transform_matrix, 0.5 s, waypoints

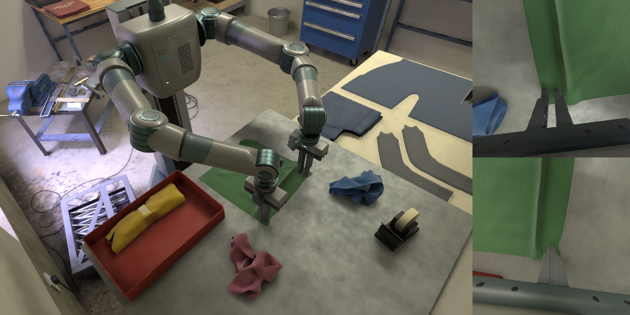R 777 -181 14, 0 0 -100, 100 8 0, 0. L 751 64 14, 0 0 -100, -100 -8 0, 13. Base. Camera 1126 -593 887, -51 45 -73, 70 71 -5
right matrix: -0.077 0.997 0.003 0.777 0.997 0.077 0.001 -0.181 0.000 0.003 -1.000 0.014; gripper: 0.000
left matrix: 0.076 -0.997 0.003 0.751 -0.997 -0.076 0.001 0.064 0.000 -0.003 -1.000 0.014; gripper: 0.013
base: 0.000 0.000 0.000

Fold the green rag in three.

right matrix: -0.076 0.997 0.002 0.781 0.997 0.076 -0.007 -0.181 -0.007 0.001 -1.000 0.009; gripper: 0.034
left matrix: 0.076 -0.997 0.003 0.755 -0.997 -0.076 0.001 0.064 -0.001 -0.004 -1.000 0.009; gripper: 0.034
